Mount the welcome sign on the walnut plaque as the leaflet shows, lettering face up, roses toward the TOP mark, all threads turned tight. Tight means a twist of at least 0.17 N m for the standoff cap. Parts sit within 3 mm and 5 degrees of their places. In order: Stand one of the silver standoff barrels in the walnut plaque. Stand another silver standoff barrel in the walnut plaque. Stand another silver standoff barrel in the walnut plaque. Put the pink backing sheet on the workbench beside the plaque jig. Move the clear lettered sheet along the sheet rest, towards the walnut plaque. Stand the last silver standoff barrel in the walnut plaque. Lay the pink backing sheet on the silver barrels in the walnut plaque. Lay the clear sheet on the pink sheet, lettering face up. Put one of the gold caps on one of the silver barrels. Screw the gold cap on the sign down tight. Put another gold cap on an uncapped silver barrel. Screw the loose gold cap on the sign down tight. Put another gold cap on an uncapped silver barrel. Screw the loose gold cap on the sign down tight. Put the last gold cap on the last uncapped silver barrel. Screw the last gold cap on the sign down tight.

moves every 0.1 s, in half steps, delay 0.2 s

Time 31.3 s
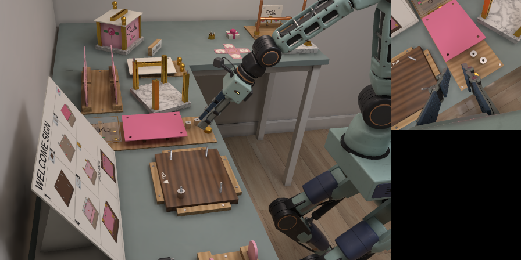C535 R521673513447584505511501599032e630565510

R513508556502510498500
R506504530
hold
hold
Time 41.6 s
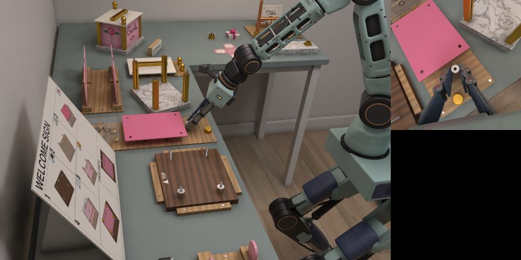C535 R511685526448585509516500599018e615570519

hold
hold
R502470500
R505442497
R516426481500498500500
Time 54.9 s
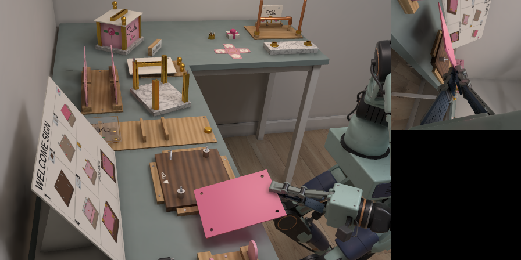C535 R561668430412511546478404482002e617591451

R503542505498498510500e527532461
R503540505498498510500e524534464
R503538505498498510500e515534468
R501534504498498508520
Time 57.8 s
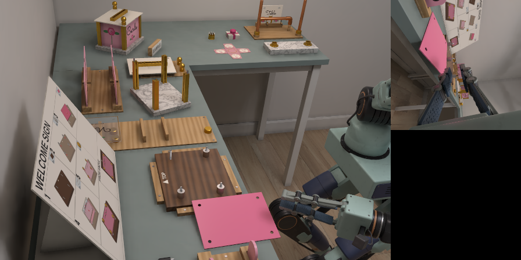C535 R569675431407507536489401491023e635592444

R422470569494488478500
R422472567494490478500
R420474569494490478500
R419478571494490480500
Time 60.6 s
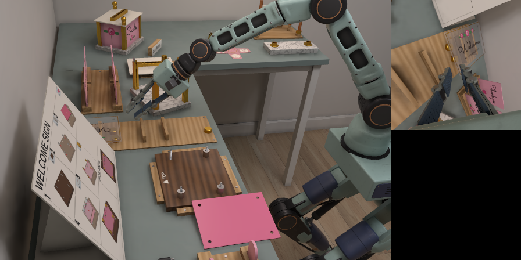C535 R466671518430571493430429493023e593582517

R482520506511514527500
R480524508516516532500
R482522508516516532500
R479522510513514527500
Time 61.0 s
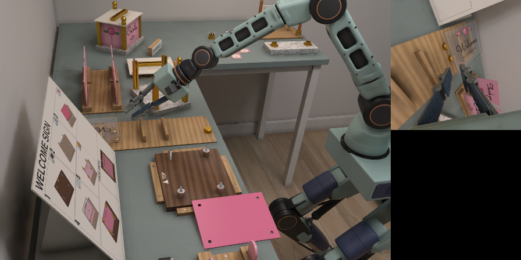C535 R464673519423564499436423493023e593583517

R476520509509510522500
R472518506505506513500
R472516504
R472514504
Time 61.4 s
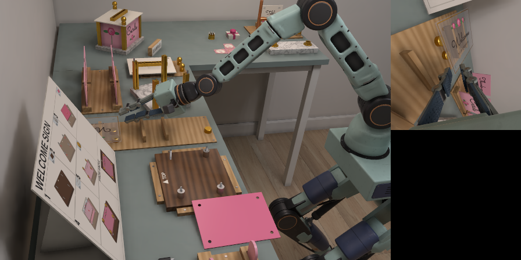C535 R460678521413547513452413491023e587588517

R474512505502500500500
hold
R496502501
hold
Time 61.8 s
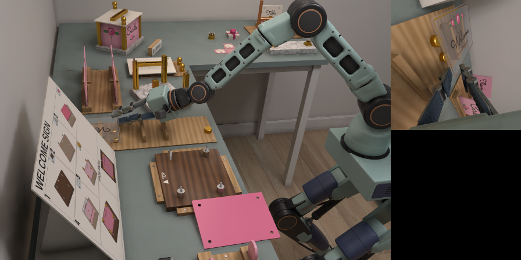C535 R455681522412545515454412491023e582593516

hold
R500500500500500500477
hold
hold
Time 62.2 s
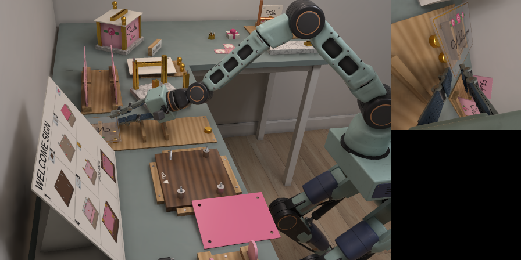C535 R453682522412544515454412490023e581593516

hold
hold
hold
R500500500500500500500
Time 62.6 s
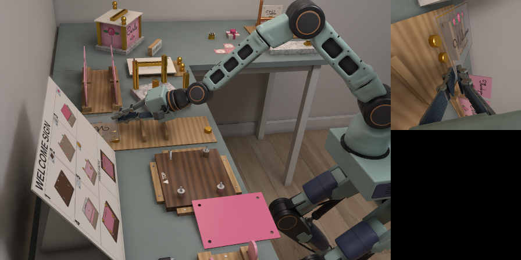C535 R453681522411544515454412490007e581593516

R500480500498500510500
R502454500497500522500
R508442502497500526500
R518446504497500526500
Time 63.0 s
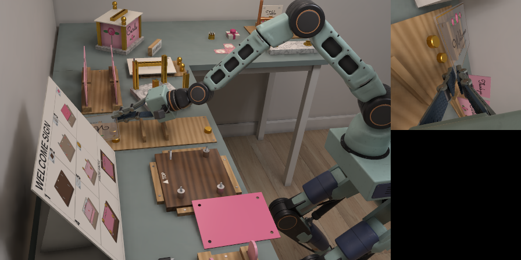C535 R453679522410541514458410492005e582593518

R547458510496500520500
R574472516497500514500
R593486522
R599498525
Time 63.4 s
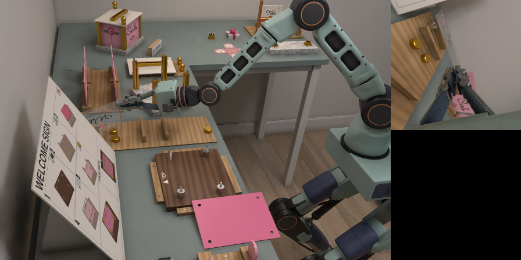C535 R458669523404525514474404495002e586589523

R601502526500500502500
R599506523497502503500
R597518523497502503500
R591526522499502506500
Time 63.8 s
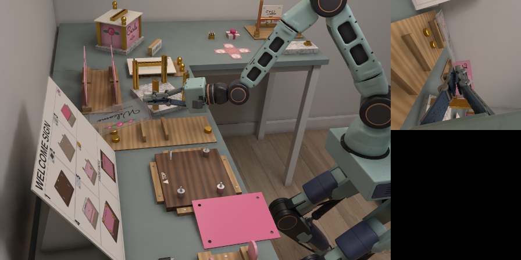C535 R480667528403522513477403495002e597581526

R572528517
R549524510499500504500
R523514505
R507506504
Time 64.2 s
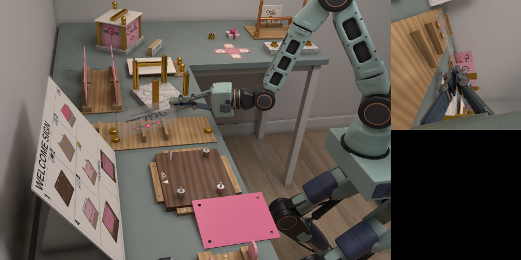C535 R499672532403519514480402496002e601579529

hold
hold
R502508502500500502500
R503518503499500504500
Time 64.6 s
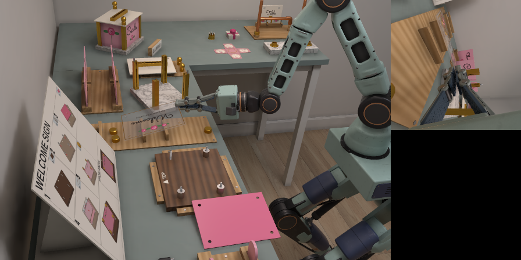C535 R502674533403518514481402496002e601580530

R503524503499500506500
R503522503499500504518
R502512502
hold
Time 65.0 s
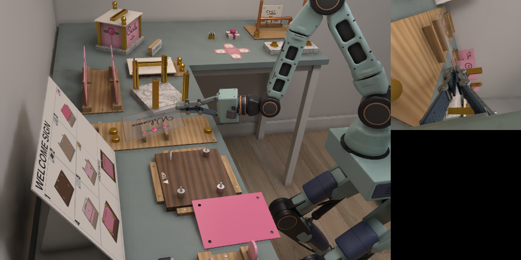C535 R502677533402516514483401496002e597583532

hold
R500502500500500498500
R500508500503500488500
R500514500505500477500
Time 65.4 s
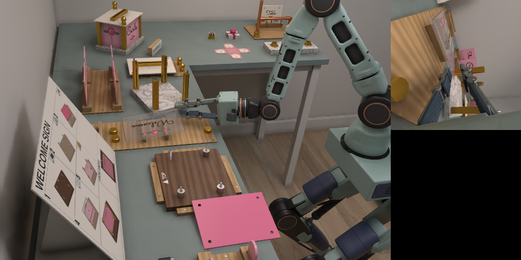C535 R503679534402515514484401497024e595584533

R502516500506500473500
R506514499506500473500
R517504497504500482500
R528492496
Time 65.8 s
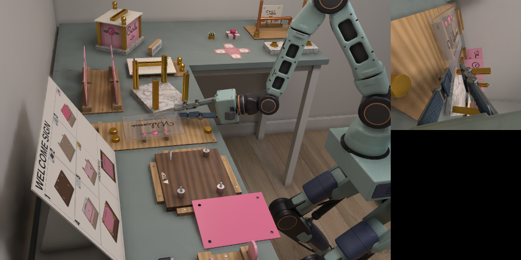C535 R503681534405528514471405494024e600580530

R532490495
R530488494
R517494497
hold
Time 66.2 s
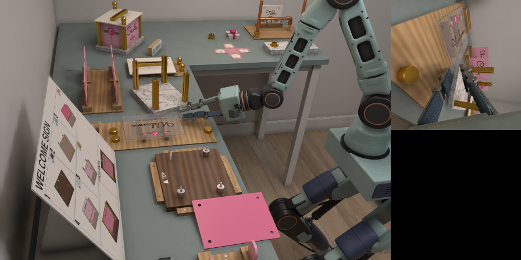C535 R508681533408535515463407492024e606575527

hold
hold
R485476493489500502500
R466456485479502502500
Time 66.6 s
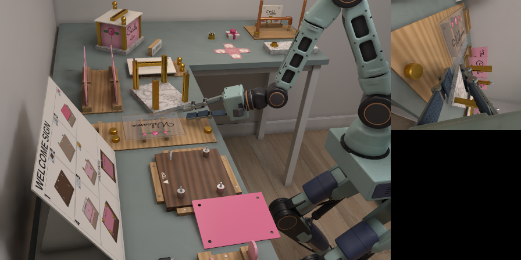C535 R510680533408535515463407492024e608574526

R448448477469504500500
R429452468462504498505
R418464464456504495500
R414476461453504492500
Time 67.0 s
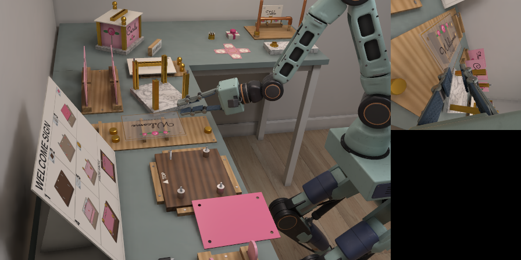C535 R503673530407536511464407505024e612572524

R412488461452506488500
R410494460452510486500
R408500460451512481500
R410506460451514479500
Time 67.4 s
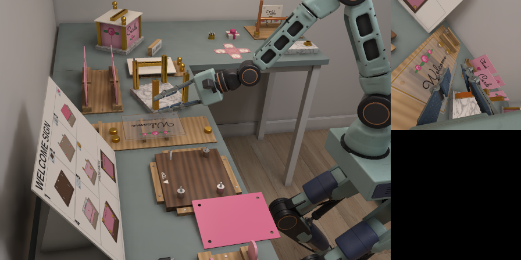C535 R485667522410544501460417538029e609574527

R414510463452518477500
R418516462452520477500
R422518463454524476500
R429522468456528476500
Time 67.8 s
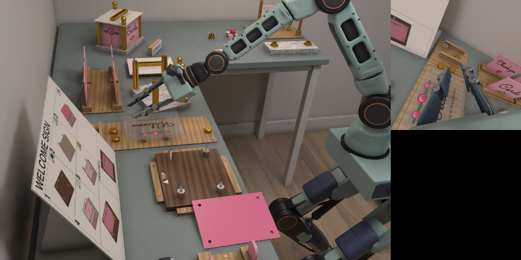C535 R465667513418556492455443569029e597581527

R435520468458530477500e436554445
R440522475460530475500
R453520480470524479500
R465514482478518487500
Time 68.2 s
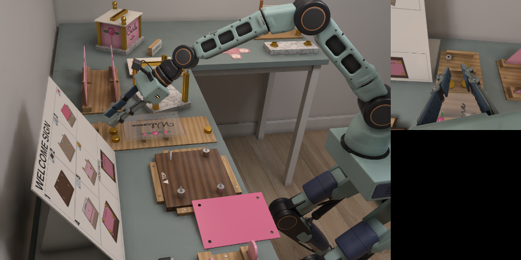C535 R450671506427567486463479591029e582592515

R481506492487510493500
hold
hold
R500498500
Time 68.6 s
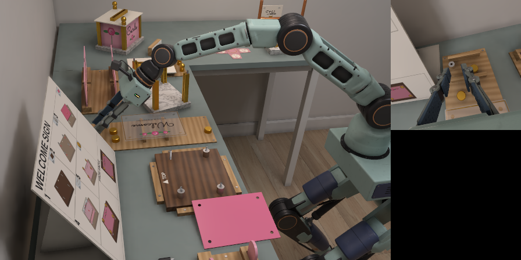C535 R442674502433572482475500597029e574602510

R498502498
R492512490
R485522483
R481528482
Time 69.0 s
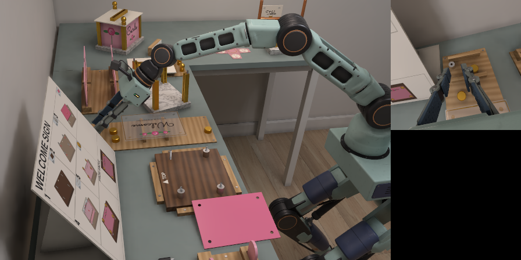C535 R442674502433572482475500597029e573602510

R483526484
R482524488
R481522492
R481522494
